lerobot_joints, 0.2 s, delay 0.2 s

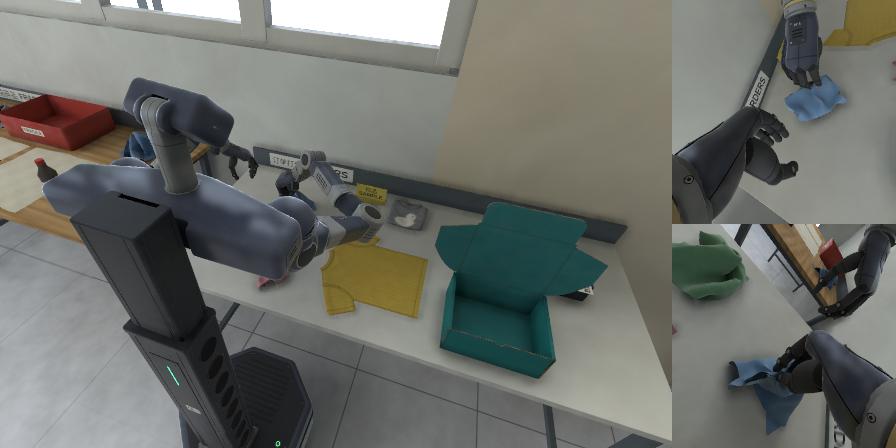R joints 21 70 -73 75 84 -67 -46, 536 23 113, 17 0 -98, 0 100 0, 0, tips 13 42 124, 24 50 125, 2 49 126, -13 47 122, -28 49 110. L joints 49 65 -58 89 76 -85 -23, 533 205 171, 0 0 -100, -64 77 0, 40, tips 15 -19 124, 21 -74 125, 4 -75 126, -12 -75 122, -28 -77 109. Torso joints 545. Base. Camera -417 -473 923, 72 22 -66, 33 -94 4
{"right_j1.pos": 20.7, "right_j2.pos": 70.3, "right_j3.pos": -73.0, "right_j4.pos": 75.5, "right_j5.pos": 84.3, "right_j6.pos": -66.6, "right_j7.pos": -45.9, "right_grip.pos": 0, "right_thumb_x.pos": 13.5, "right_thumb_y.pos": 42.4, "right_thumb_z.pos": 124.2, "right_index_x.pos": 23.9, "right_index_y.pos": 50.1, "right_index_z.pos": 125.0, "right_middle_x.pos": 1.6, "right_middle_y.pos": 49.2, "right_middle_z.pos": 126.4, "right_ring_x.pos": -12.6, "right_ring_y.pos": 47.1, "right_ring_z.pos": 121.8, "right_little_x.pos": -28.0, "right_little_y.pos": 49.1, "right_little_z.pos": 109.6, "left_j1.pos": 49.4, "left_j2.pos": 64.8, "left_j3.pos": -57.6, "left_j4.pos": 88.9, "left_j5.pos": 75.8, "left_j6.pos": -84.6, "left_j7.pos": -22.7, "left_grip.pos": 42, "left_thumb_x.pos": 14.9, "left_thumb_y.pos": -19.2, "left_thumb_z.pos": 124.2, "left_index_x.pos": 20.8, "left_index_y.pos": -74.2, "left_index_z.pos": 125.4, "left_middle_x.pos": 4.3, "left_middle_y.pos": -74.7, "left_middle_z.pos": 125.6, "left_ring_x.pos": -12.4, "left_ring_y.pos": -75.1, "left_ring_z.pos": 121.7, "left_little_x.pos": -27.5, "left_little_y.pos": -76.6, "left_little_z.pos": 109.3, "t1.pos": 545.0, "forward.pos": 0.0, "left.pos": 0.0, "turn_left.pos": 0.0}

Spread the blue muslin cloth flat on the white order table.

{"right_j1.pos": 18.3, "right_j2.pos": 68.7, "right_j3.pos": -72.3, "right_j4.pos": 68.1, "right_j5.pos": 84.7, "right_j6.pos": -65.1, "right_j7.pos": -52.2, "right_grip.pos": 0, "right_thumb_x.pos": 19.4, "right_thumb_y.pos": 72.9, "right_thumb_z.pos": 108.4, "right_index_x.pos": 19.3, "right_index_y.pos": 35.5, "right_index_z.pos": 118.1, "right_middle_x.pos": 4.8, "right_middle_y.pos": 38.1, "right_middle_z.pos": 120.4, "right_ring_x.pos": -12.6, "right_ring_y.pos": 47.1, "right_ring_z.pos": 121.8, "right_little_x.pos": -27.9, "right_little_y.pos": 49.9, "right_little_z.pos": 109.6, "left_j1.pos": 49.5, "left_j2.pos": 64.8, "left_j3.pos": -57.6, "left_j4.pos": 88.9, "left_j5.pos": 75.8, "left_j6.pos": -84.6, "left_j7.pos": -22.7, "left_grip.pos": 42, "left_thumb_x.pos": 15.0, "left_thumb_y.pos": -18.6, "left_thumb_z.pos": 123.7, "left_index_x.pos": 20.7, "left_index_y.pos": -74.2, "left_index_z.pos": 125.4, "left_middle_x.pos": 4.3, "left_middle_y.pos": -74.6, "left_middle_z.pos": 125.6, "left_ring_x.pos": -12.3, "left_ring_y.pos": -75.2, "left_ring_z.pos": 121.7, "left_little_x.pos": -27.5, "left_little_y.pos": -76.6, "left_little_z.pos": 109.3, "t1.pos": 545.0, "forward.pos": -0.2, "left.pos": 0.0, "turn_left.pos": 0.0}
